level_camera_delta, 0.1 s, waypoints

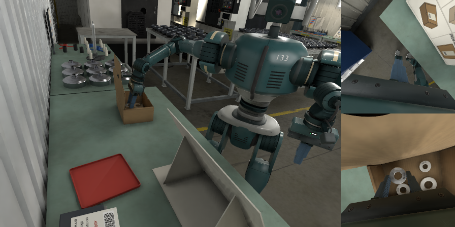R -163 523 1000, -24 97 -10, -35 1 94, 43. L 424 403 498, -1 100 0, -87 -1 50, 0. Base. Camera 1454, 4 49 87, 100 -9 0

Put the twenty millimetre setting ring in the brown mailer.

R499555500500500499492 L499501500499500500500 B500500500
